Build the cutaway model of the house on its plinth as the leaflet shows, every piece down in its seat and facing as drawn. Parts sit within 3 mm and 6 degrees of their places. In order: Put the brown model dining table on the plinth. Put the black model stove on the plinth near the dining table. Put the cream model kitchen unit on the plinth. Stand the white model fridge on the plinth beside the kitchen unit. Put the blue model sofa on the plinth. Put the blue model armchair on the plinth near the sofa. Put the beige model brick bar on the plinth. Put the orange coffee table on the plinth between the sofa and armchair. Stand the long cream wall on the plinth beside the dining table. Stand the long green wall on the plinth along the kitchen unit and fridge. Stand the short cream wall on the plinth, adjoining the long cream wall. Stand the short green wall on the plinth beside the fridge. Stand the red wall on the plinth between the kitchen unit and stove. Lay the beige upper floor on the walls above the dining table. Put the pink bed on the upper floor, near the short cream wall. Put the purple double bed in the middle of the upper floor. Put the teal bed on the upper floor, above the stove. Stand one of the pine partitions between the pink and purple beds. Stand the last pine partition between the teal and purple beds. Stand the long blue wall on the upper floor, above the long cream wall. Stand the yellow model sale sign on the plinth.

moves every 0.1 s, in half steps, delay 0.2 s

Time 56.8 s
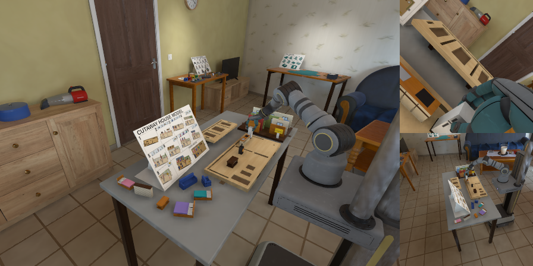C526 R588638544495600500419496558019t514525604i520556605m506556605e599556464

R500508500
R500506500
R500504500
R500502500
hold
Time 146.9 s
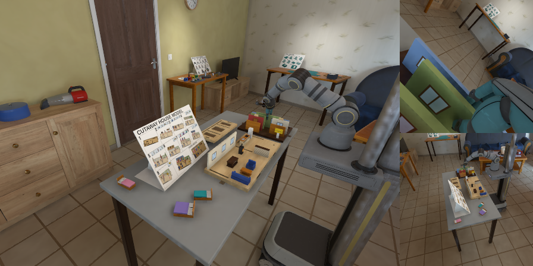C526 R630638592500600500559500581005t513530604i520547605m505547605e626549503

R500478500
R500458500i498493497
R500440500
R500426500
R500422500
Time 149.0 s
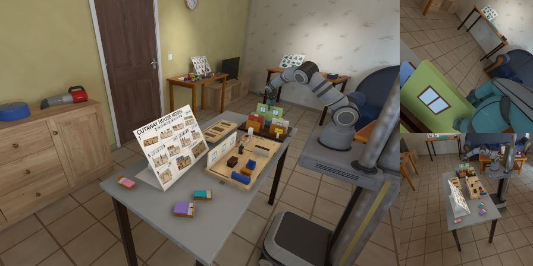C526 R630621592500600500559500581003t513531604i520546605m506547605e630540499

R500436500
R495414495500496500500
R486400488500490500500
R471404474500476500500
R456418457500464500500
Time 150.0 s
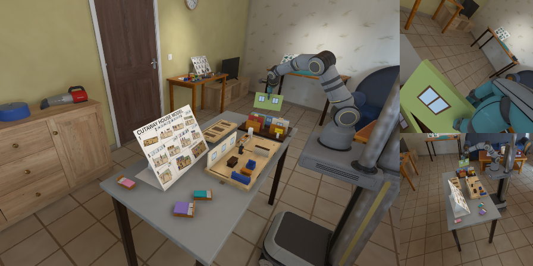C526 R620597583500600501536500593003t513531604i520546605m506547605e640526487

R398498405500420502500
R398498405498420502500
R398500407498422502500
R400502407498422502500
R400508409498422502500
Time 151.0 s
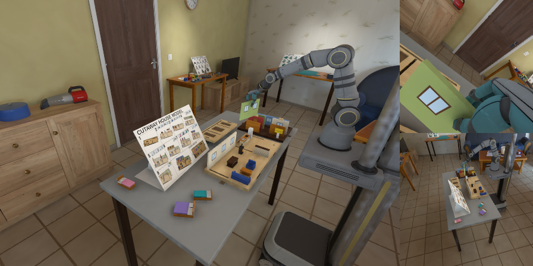C526 R580599546499600499435500576003t512531604i520546605m506547605e652519480

R486622488
R496614497500496502500i499495498m499494497
R500598500
R502572500
R502548500
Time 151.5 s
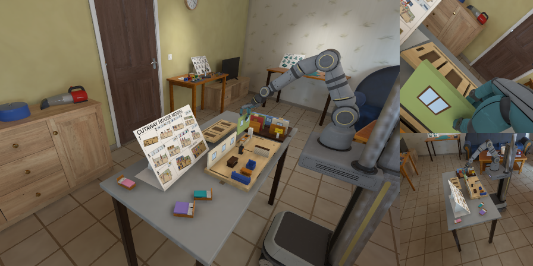C526 R574620540499600498422500562003t512531604i520546605m506547605e644524489

R500526500
hold
hold
hold
hold
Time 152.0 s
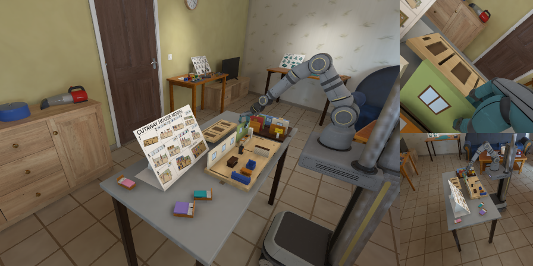C526 R574631540498600498422500562003t513531604i520547605m505547605e641528494

R498500498498498502500
R496502497
R498502498498498502500
hold
hold
hold
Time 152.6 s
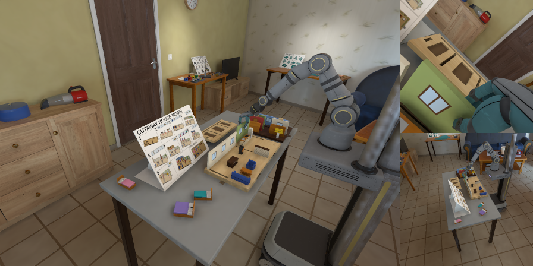C526 R573631539497600497421500562003t513531604i520547605m505547605e641529495

R500500500
R500502500
R500504500
R500508500
R500508500
R502510502
R502512502
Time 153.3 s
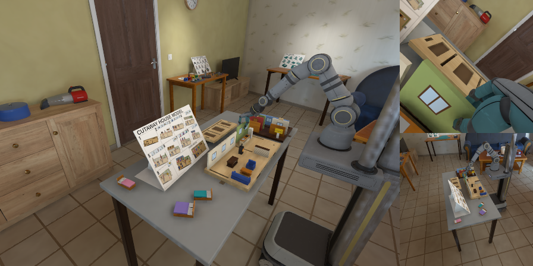C526 R573632539497600497421500561003t513531604i520547605m505547605e641529495

R503510505
R503508505500498500500
R500506502502498498500
R498508498505498497500
R497510495507500495500
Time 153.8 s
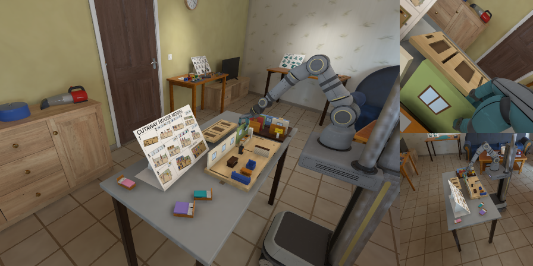C526 R573634540497600497421500561003t513531604i520547605m505547605e641530497

R497512495507500495500
R497510495
R498510498
hold
hold
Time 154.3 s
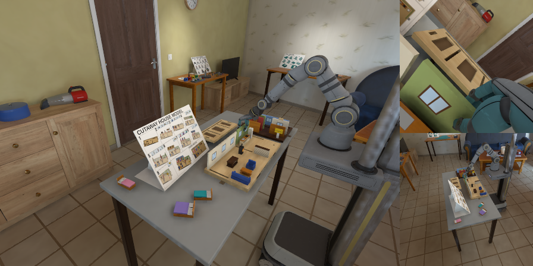C526 R573636539500600500421500561003t513531604i520547605m505547605e637531494

hold
Rt501507498i499496499m500497499
Rt500501500i500499500m500499500
Rt500499500i500501500m500501500
Rt500499500i500502500m500502500
Rt500498500i500502500m500502500
Rt500498500i500503500m500503500
Rt500495500i500506500m500505500
hold
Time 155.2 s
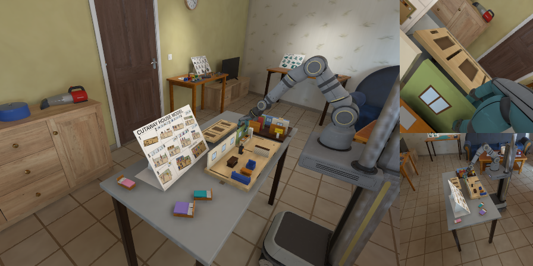C526 R573637539500600501421500561008t512529605i521549605m505549605e637531494

Rm500503500
Rt501499500
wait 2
R500490500
R500478500
R500452500
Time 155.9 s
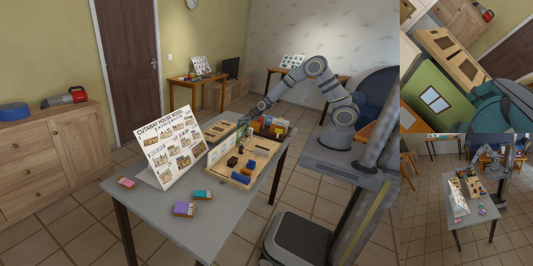C526 R573637539500600501421500561018t513524605i521555605m505554605e637531494

R502430500500502500500
R507410505500506500500
R517402508500510500500t500498500i499502500m500503500
R538412518500524500500t500497500i499503500
R561432527500538500500m500503500
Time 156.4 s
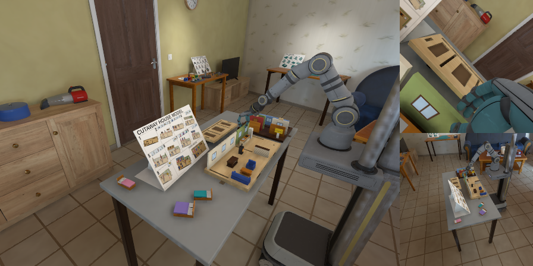C526 R573628539500600501421500562018t513524605i521555605m505554605e640527489

R590460537500556500500
R610480548498570500500
R626492554500578500500
R631496559500584500500
R635498560502586500500
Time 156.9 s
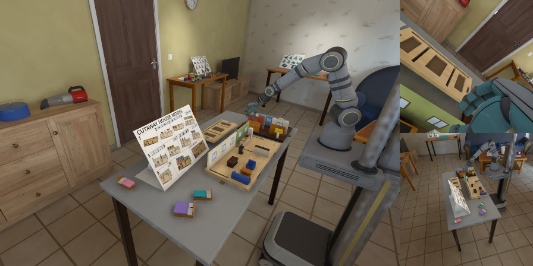C526 R586615544500600501441500580024t513521605i520558606m505558605e644521476

R635498560502586498500
R637498558500586498500
R635498560500586498500
R635500558500586498500
R633500557502584498500
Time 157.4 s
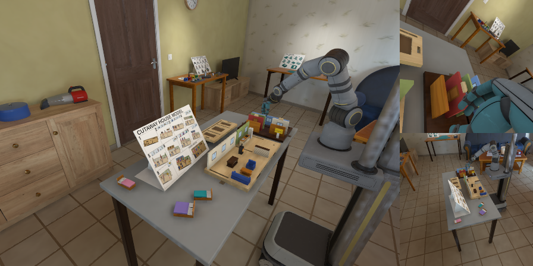C526 R612615555500600500494500600024t513521605i520558606m505558605e638524467

R620502552502574498500
R603506545502564498500
R574522533500546498500
R549538521500530500500
R527544512500516500500
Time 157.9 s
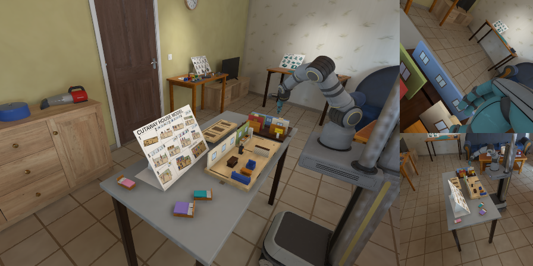C526 R638615565500600500547500588024t513521605i520558606m505558605e628532471

R511538506
R504524503
hold
hold
hold
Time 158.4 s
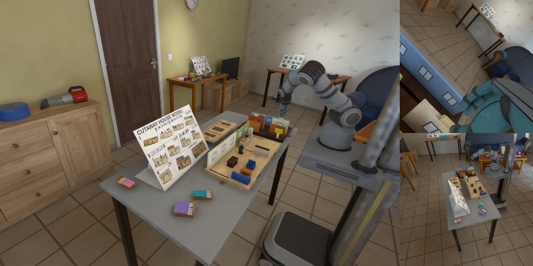C526 R644622568500600500559500581024t513521605i520558606m505558605e624537477

hold
R500510500
R500522500
R500544502
R500562502498500500500
R500578502
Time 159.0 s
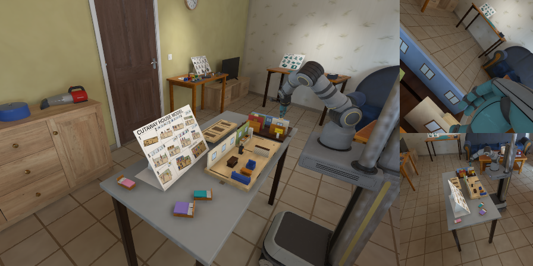C526 R644624568500600500559500581024t513521605i520558606m505558605e623537478

R500580500
R500568500
R500550500
R500528500
hold
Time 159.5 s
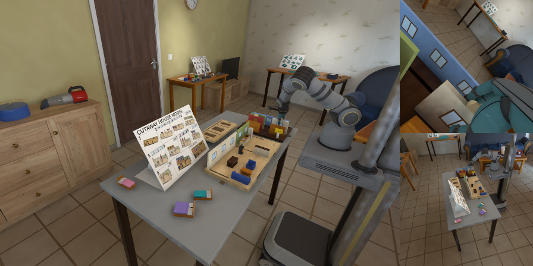C526 R644639568500600499559500581024t513521605i520558606m505558605e620543484

hold
Rt500504500i500497500m500498500
Rt500506500i500494500m500495500
Rt500506500
Rt500505500i500494500m500495500
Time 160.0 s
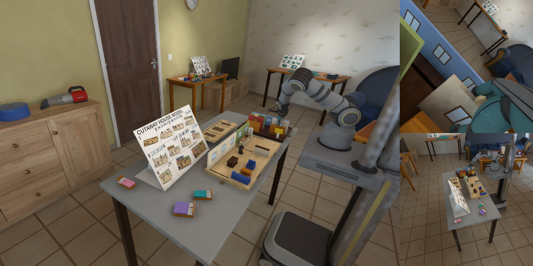C526 R644641568500600500559500581021t513523605i520556606m505557605e619545485

Rt500505500i500494500m500495500
Rt500505500i500494500m500495500
Rt500505500i500494500m500495500
Rt500500499i500498499m500495500
Rt500500499i500499499m500497500
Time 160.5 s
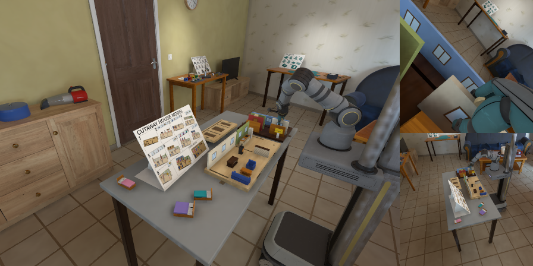C526 R644641568500600500559500581006t513530605i520548606m505549605e619545485

Rt500508498i499495499m500499499
Rt501514496i499494498m500498498
Rt501516495i499492497m500496497
hold
R500492502i498492497
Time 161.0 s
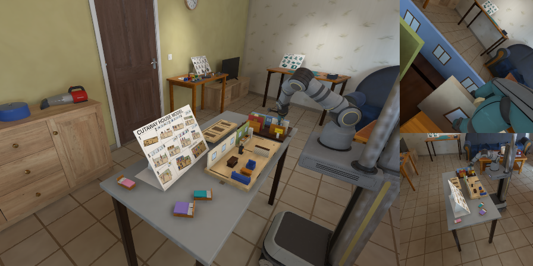C526 R644641568500600500559500581004t513531605i520547606m505547605e619545485

R500480502m499495498
R500458502
R500440500
R500426500
R502424500
R502436500
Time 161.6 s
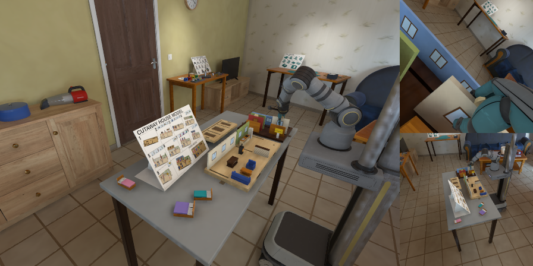C526 R644637568500600500559500581003t513531605i520546606m505547605e620543483

R500452500
R500472500
hold
R500496502
hold
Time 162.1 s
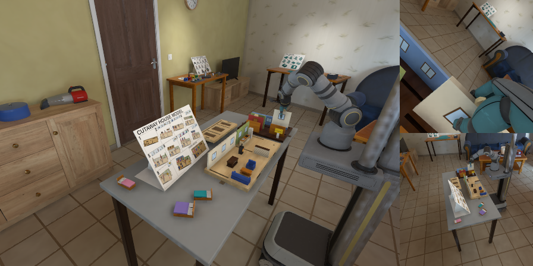C526 R644624568500600500559500581003t512531605i520546606m505548605e623537478

Rt503514495m500494497
hold
R500494500
R500486500
R500466500
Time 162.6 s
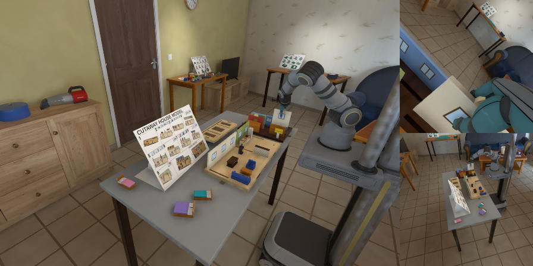C526 R644623568500600500559500581003t513531605i520546606m506547605e623537478

R498444500500498500500
R489428494500492500500
R476424484500484500500
R454436469500470498500
R430456454500454498500
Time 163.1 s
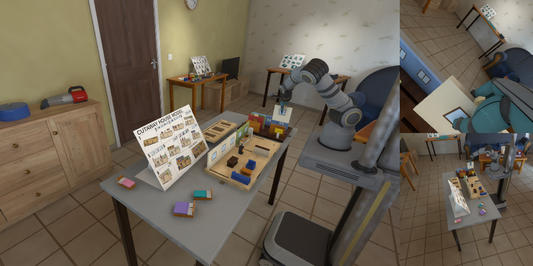C526 R643614567500600500557500582003t513531605i520546606m506547605e625534475

R408476438498440498500
R391490426498430498500
R381498416498426498500
R377500412500424498500
R378500410500422498500
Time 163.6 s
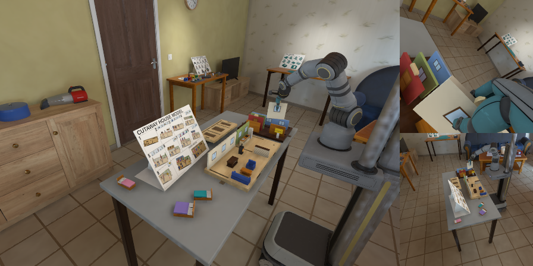C526 R627607557501600500525500597003t513531605i520546606m506547605e634527463

R378500406498422500500
R380500404498424500500
R381500400498424500500
R381500398500426500500
R386500395500424500500
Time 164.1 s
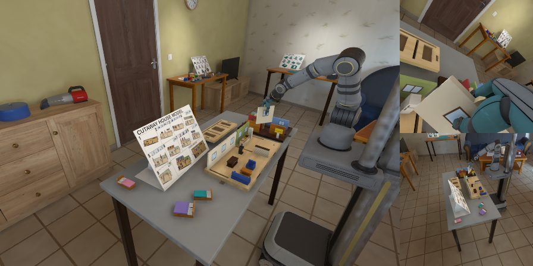C526 R602607538503600501472500596003t513531605i520546606m506547605e646521456

R388500393500424500500
R391498389500424500500
R393498388500424500500
R397496386500422500500
R399498387500422500500
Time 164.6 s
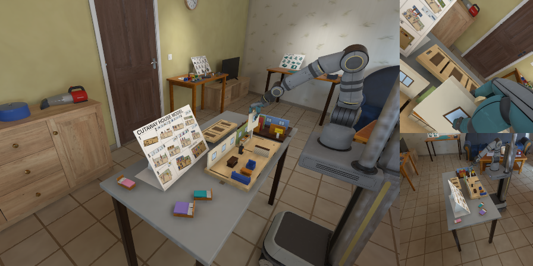C526 R579608516503600503428500569003t513531605i520546606m506547605e652518459

R403496385500422502500
R406498383500420502500
R410498382500420502500
R412498380500418502500
R414496381500418502500
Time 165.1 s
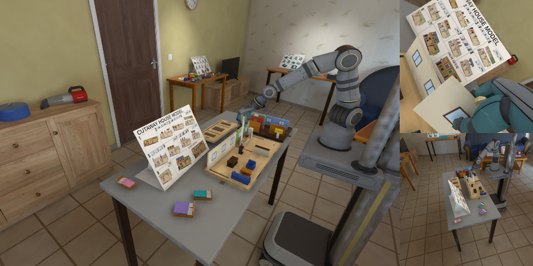C526 R559608493501600506402500521003t513531605i520546606m506547605e649519466

R416496379500416502500
R418498381498416502500
R422498382498416502500t503513496i498492497
R425498386498418502500e422558509
R432500397497424504500e423562501
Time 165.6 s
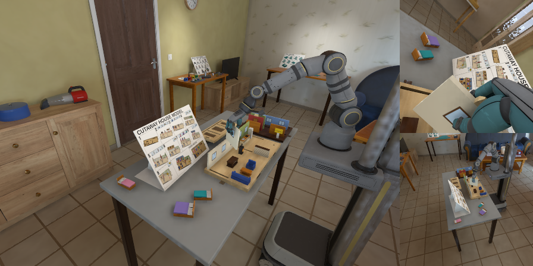C526 R542607469498600507406500465003t513531605i520546606m506547605e638524471

R442504413497434504500e430564498
R456520437498452502500e441560500
R473538460498468502500
R487566480
R495590491
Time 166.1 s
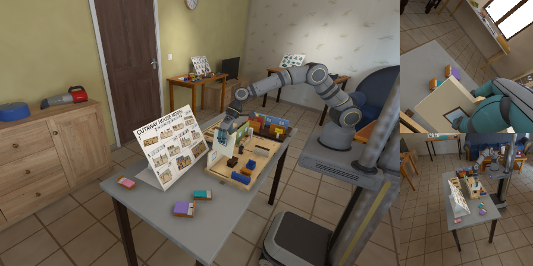C526 R530608451494600505431499428003t513531605i520546606m506547605e623536471

R500604500500498500500
R502604502
R502588502
R502564502
R502538502
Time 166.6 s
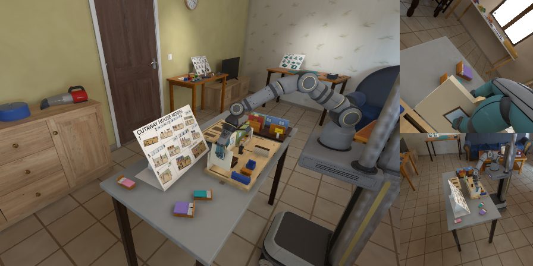C526 R529627448494600504436499423003t513531605i520546606m506547605e617545473

R502518502
hold
hold
hold
hold
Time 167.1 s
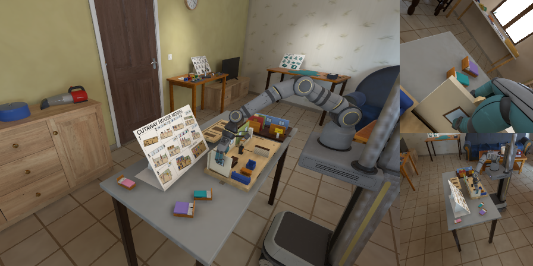C526 R529634448494600504436499423003t513531605i520546606m506547605e614549474

hold
hold
R502496502
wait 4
R497500504500498500500
R495502507500494498500
R495506507
R497506506
R500506502
